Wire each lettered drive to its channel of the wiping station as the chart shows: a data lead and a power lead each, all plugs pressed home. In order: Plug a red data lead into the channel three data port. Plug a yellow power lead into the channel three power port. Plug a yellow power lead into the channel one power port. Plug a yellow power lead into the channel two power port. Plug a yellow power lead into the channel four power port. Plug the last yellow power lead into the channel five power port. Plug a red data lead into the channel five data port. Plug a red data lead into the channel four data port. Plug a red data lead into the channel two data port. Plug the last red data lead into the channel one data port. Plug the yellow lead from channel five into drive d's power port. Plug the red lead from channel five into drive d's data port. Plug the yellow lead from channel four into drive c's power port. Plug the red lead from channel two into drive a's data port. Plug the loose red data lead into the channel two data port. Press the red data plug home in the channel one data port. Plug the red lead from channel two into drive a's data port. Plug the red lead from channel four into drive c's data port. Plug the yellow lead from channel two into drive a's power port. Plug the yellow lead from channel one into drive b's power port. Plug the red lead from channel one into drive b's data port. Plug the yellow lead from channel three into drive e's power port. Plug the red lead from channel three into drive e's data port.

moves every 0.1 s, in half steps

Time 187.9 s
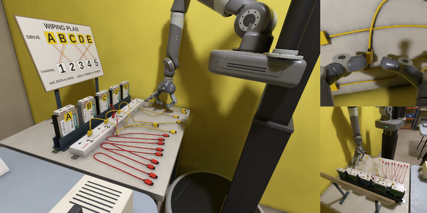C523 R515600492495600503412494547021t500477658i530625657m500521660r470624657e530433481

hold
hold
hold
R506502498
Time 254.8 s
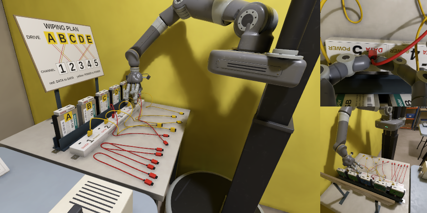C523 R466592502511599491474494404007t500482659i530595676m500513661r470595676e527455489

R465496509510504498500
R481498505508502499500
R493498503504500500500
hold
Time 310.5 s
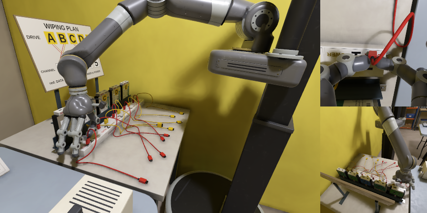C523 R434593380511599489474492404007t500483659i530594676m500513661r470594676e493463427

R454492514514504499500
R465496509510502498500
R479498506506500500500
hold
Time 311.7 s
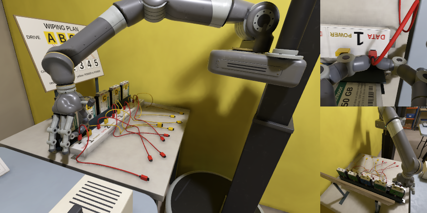C523 R426592383512599497472500404007t500483659i530595676m500513661r470594676e492468419

hold
R502506499504502505500
R501512497505504509500
R501510497e501498504
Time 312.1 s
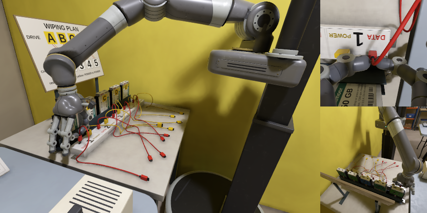C523 R426593382508600499471501404007t500483659i530595676m500513661r470594676e492467419

R498506501
hold
hold
hold
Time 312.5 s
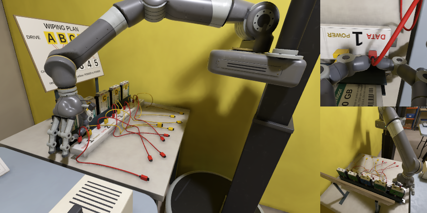C523 R425594382508600499470501404007t500483659i530595676m500513661r470594676e492468419

R500502500
R498502501
R498504501
R498504501
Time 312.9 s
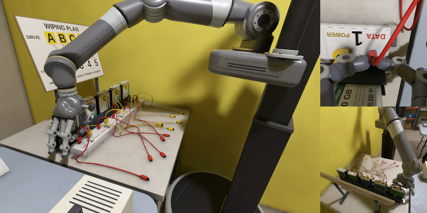C523 R425594382508600499471501404007t500483659i530595676m500513661r470594676e492469419

R498504501
R500506500
R500510500
R501512502
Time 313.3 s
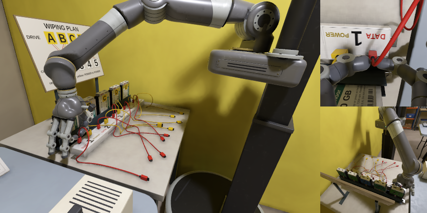C523 R425595382508600499470501404007t500483659i530595676m500513661r470594676e492469419

R503514501
R503518501
R504520500t500513492m500479487
R505520502
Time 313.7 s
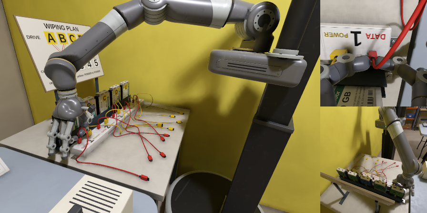C523 R425596382507600499470501404007t500483658i530595676m500513661r470594676e492470419

R505520502
hold
hold
R504506500
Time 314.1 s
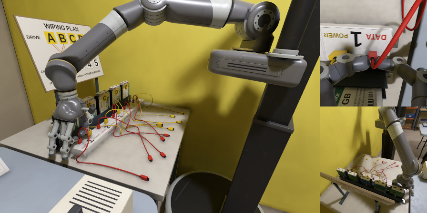C523 R425597383507600499470501404007t500482659i530595676m500513660r470594676e492471418

R502500499m500480488r500501500
Rt500510494i500508497m500485491r500508496
Rt500503497i500517491m500496496r500520489
Rt500498499i500522487m500504499r500523486
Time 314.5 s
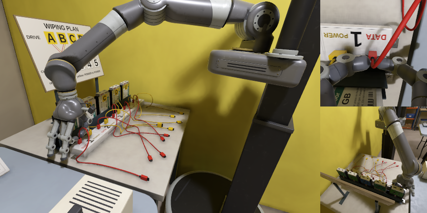C523 R425597383508600499471501404007t500482659i530603673m500513661r470603672e492471418

Ri500520486m500505499r500519487
R500498500t500498500i500515489m500506501r500513490
Rt500498500m500503501
hold
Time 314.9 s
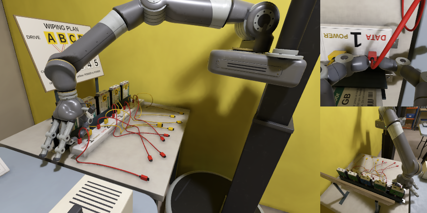C523 R425597382508600499471501404014t500481658i530623659m500518660r470623658e492471418

hold
Rt500500501
Rt500501500
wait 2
R500488500t500496500m500503500
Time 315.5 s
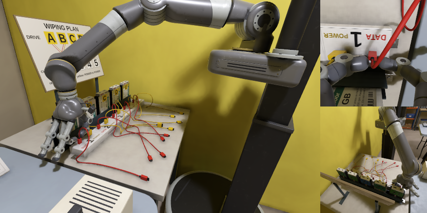C523 R425597383508600499470501404014t500480658i530624657m500518660r470625657e492471419

R502474499t500496500
R504452500
R511438502500502500500
R528438511500504500500
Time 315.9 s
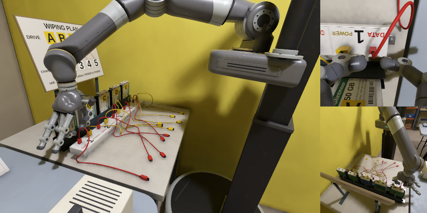C523 R426587383507600499470501405021t500477658i530624657m500521660r470625657e493461420

R550450528500504500500t500497500m500503500
R568478553500508500500t500489501m500512500
R583502575500512500500t500488502m500512500
R588512584500512500500t500490501e529450570
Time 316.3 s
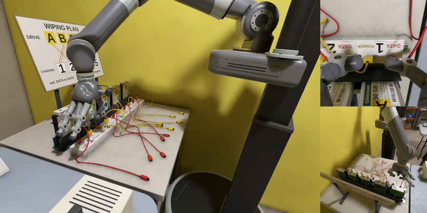C523 R440582393506600499464501407037t500469659i530625657m500530660r470625657e498445431

R588512584500512500500e530458566
R590514583499518498500t500498499e533458556
R590514583500522500500
R588514584499528503500
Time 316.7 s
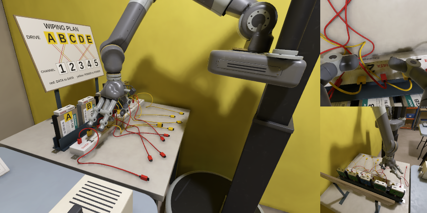C523 R460585412505600498452500412046t500465658i530625657m500533660r470625657e506435444

R588512584499532503500
R590512583501538502500
R590514581501542502500
R590514581501546502500
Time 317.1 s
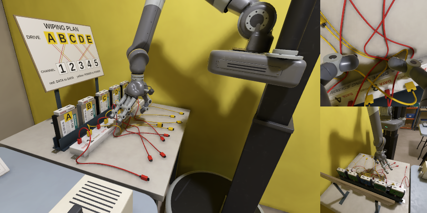C523 R478587428501600496432498427046t500464658i530625657m500533660r470625657e512427449

R588512584501546502500
R588512584501546504500
R590514581503546503500
R590514581503546503500
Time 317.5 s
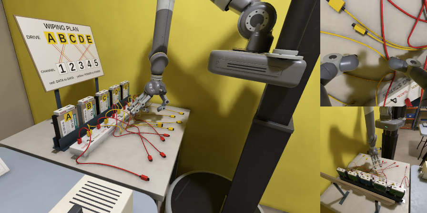C523 R498590447497600497410496456046t500464658i530625657m500533660r470625657e515423450

R588514584503546503500
R590512583505546502500
R590512581504546500500
R587512580505546502500
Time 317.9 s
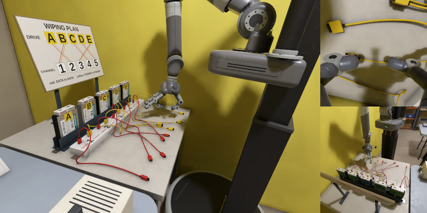C523 R518593465494600501401494491046t500464658i530625657m500533660r470625657e517426458

R588514582505546502500
R587514580504546500500
R580512572504542500500e539518566
R560508554503530501500e529514547
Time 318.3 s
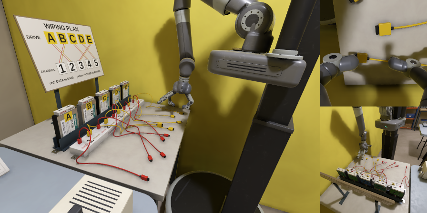C523 R537596483494600506404493527046t500464658i530625657m500533660r470625657e525431473

R536504533503518501500e519508527
R517502515502508499500e509504512
hold
hold
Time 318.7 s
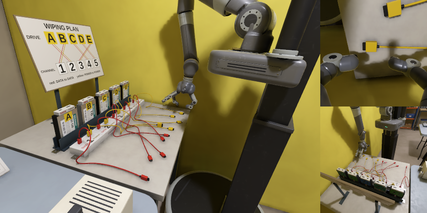C523 R544597490494600508408492538046t500464658i530625657m500533660r470625657e528432477

hold
R500514500
R501528502
R501540504
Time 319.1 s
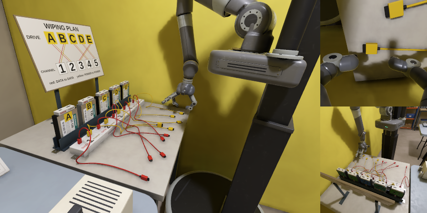C523 R544600490495600508408492538046t500464658i530625657m500533660r470625657e526435478

R503546501
R502538499
R500528500
R500516500
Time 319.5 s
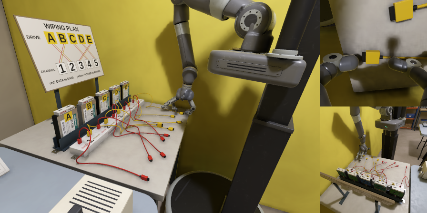C523 R544608490495600508408492538046t500464658i530625657m500533660r470625657e523444480

R500510500
hold
hold
hold
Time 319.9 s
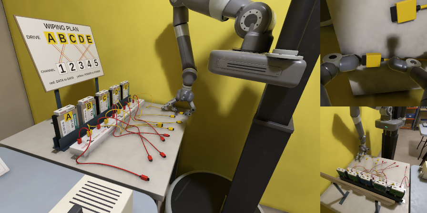C523 R544610490495600508408492538046t500464658i530625657m500533660r470625657e522446480

Rt500503500m500495500
hold
Rm500495500
Rt500506500m500495500
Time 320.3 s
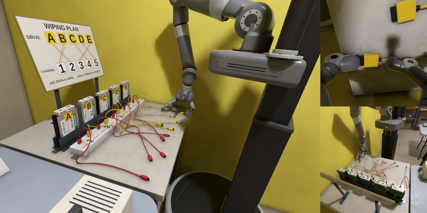C523 R544610490495600508408492538039t500467658i530625657m500529660r470625657e522446480

Rm500495500
Rt500505500m500495500
Rt500498500m500494500
Rm500494500
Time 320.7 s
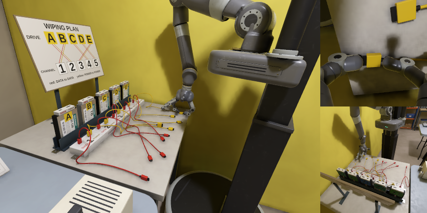C523 R544610490495600508408492538030t500471658i530625657m500524661r470625657e522446480

Rm500494500
Rm500494499
Rm500494499
Rm500494499
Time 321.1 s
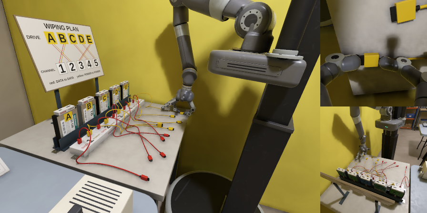C523 R544610490495600508408492538028t500468658i530625657m500519661r470625657e522446480

Rm500494500
Rt500504499m500499499
Rt500507499i500498502m500496498r500498501
Rt500507498i500495505m500495497r500495504
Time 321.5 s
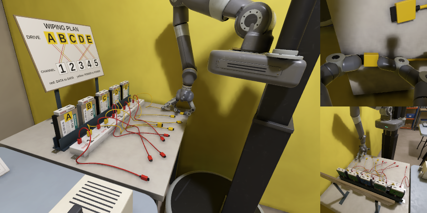C523 R544610490495600508408492538024t500469658i530624657m500516660r470624657e522446480

R499496498i500493506r500493506
R497488493t500506498i500494505m500494498r500492506
R495484481500502500500t500506498i500494505m500493497r500492506
R489488466500504500500t500507498i500493505r500492506
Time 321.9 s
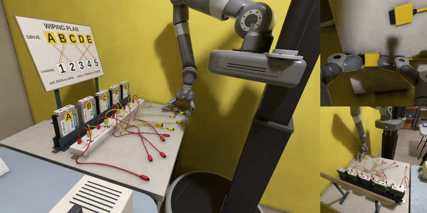C523 R544608488495600508408492538022t500471659i530617664m500516661r470615665e522443479

R486496458500504500500i500494505m500491496r500492505
R488506459500504500500t500507497i500495504r500492505
R493512471i500494504m500490495r500492505
R495512483i500497502r500492505
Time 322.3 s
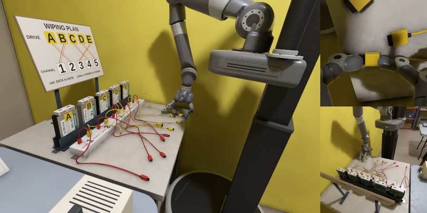C523 R541608480495600508409492541022t500471659i530611668m500517661r470607670e516445473

R497510493t500503499i500501500m500495498r500498501
Rt500501500i500506496m500499500r500504497
Rt500499500m500502501
Rt500497499m500504500
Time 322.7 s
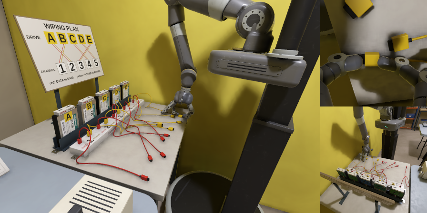C523 R541609479495600508409492541023t500471659i530611668m500517661r470606670e515446472

Rt500496499m500505500
Rt500493500i500504497m500513500r500506497
Rt500491503i500508494m500516500r500510493
Rt500496500m500512499r500512492
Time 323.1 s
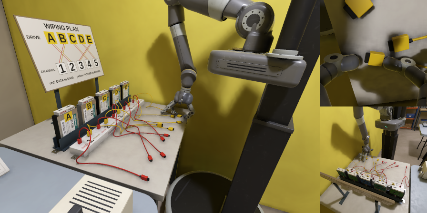C523 R541610479495600508409492541041t500464659i530615665m500528661r470612667e515447472

Rt500500499i500507494m500505499r500511492
Ri500506494r500507494
Ri500505495r500503497
Rr500503497
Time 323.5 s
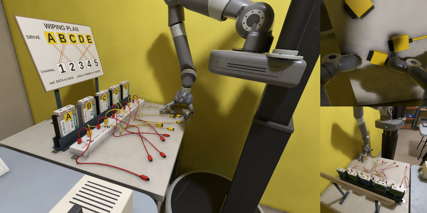C523 R541610479495600508409492541046t500464658i530621660m500533660r470621660e515447472

Ri500502498
Ri500501499
Rr500505496
R502500499
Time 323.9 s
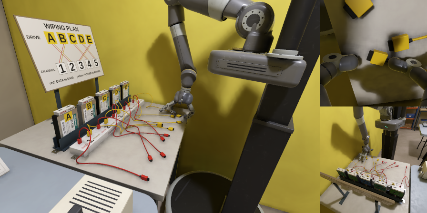C523 R541610479495600508409492541046t500464658i530624657m500533660r470623658e515447472

R504500499r500503497
R509500496
R512500493
R513500490
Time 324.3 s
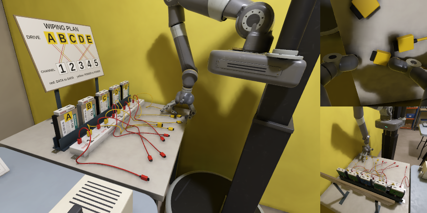C523 R543610478495600508409492541046t500464658i530624657m500533660r470625657e515447473

R515500490
R512502493
R509502496
R506500498e493504494
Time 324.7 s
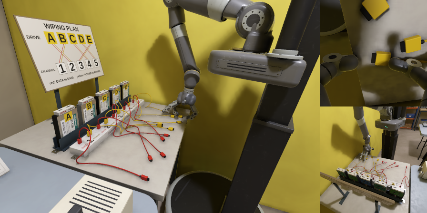C523 R545610476495600508409492541046t500464658i530624657m500534660r470625656e515448473

R503500497e493504492
Re497502497
Rm500500501
hold
hold
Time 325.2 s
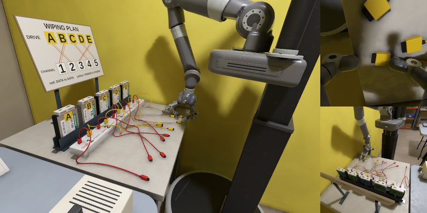C523 R546610476495600508409492541047t500464658i530624657m500534660r470625656e514449472

R498488501
R496476501500504500500t500503500
R494472502500520500500m500501500
R493472503498536501500t500503500
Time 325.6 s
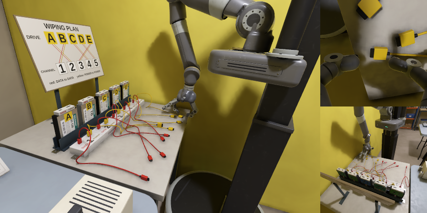C523 R545606476495600508412492547045t500466658i530624657m500534661r470625656e516444472

R491478504498552501500t500503500
R493484505498566501500t500503499i500499502m500497499r500498502
R491486504498570501500t500504500i500501500r500500501
R491486504496570501500t500504500m500496500
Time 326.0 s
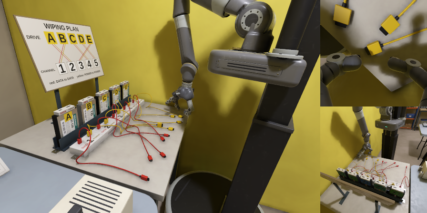C523 R543601477499600508449492586039t500470658i530625657m500532660r470625657e522436475

R491486504496570501500m500495500
R491486505499568503500m500495500
R491486505499568503500t500498500m500499500
R491486504499568503500t500500499i500499500m500498499r500500499
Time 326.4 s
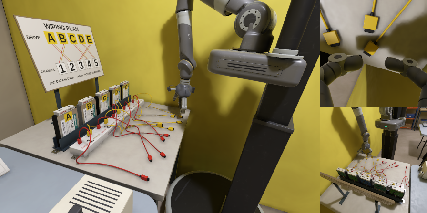C523 R541598478501600507495493600033t500471658i530624657m500528660r470623658e529431479

R493488505499566503500t500501500i500500499m500498500r500501499
R493488505499562503500t500500499i500501499m500497499
R494492502501544502500t500502499i500501499m500495499r500500499
R496496501500526500500t500501500i500504496m500499500r500503497
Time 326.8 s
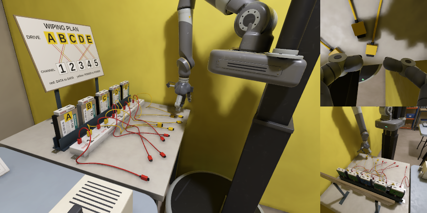C523 R540596479503600506541494591029t500472657i530620661m500524659r470620661e533428480

R498498501500512500500t500502500i500502498m500497500r500502498
R500498500500504500500t500500501i500505496m500502501r500503497
Rr500503497
Rm500502501
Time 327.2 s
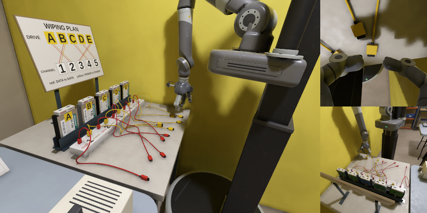C523 R539596479503600506545494589030t500472658i530622660m500525660r470618663e533428480

R500502500i500504496r500507494
R501508502r500507494
R499516503500502500500i500503497r500505496
R498532501500504500500i500504496r500503497
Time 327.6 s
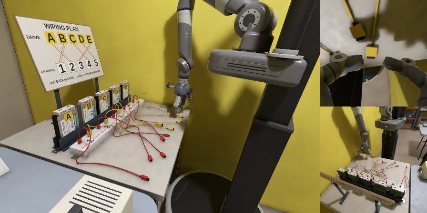C523 R539598479503600505546494589030t500472658i530622660m500526660r470624658e532430481

R498546501500506500500r500501499
R497550503501506502500
R498546501501506502500i500503497
R500530500
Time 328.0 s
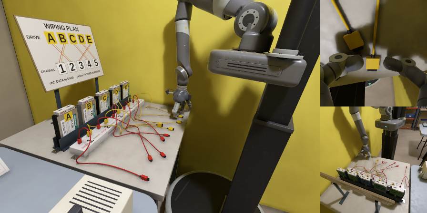C523 R539609479503600505550494587030t500472658i530621660m500526660r470625657e530441486

R500516500
hold
Ri500503497
hold
R500500500
Ri500503497
R501500502
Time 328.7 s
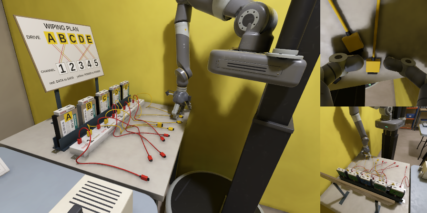C523 R539610479503600506550494587030t500472658i530620662m500526660r470625657e530443487

Rt500504500i500505495m500496500
R501500502t500505500m500495500
Rm500495500
Rt500504500m500495500
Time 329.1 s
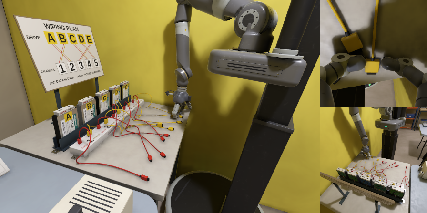C523 R539610480503600506550494587022t500476658i530619662m500521660r470625657e530443487

Rm500495500
Rt500503500m500495500
Rt500501498i500505495m500496498r500499501
Ri500503497m500495497r500497503
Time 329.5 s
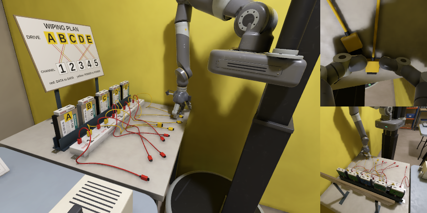C523 R539610480503600506550494587017t500478658i530619662m500518660r470624657e531443487

R500498500t500503498i500502498m500494497r500496503
R500488500i500502498
R500476500t500504499i500502498r500497502
R500456500i500502498m500494497r500494505
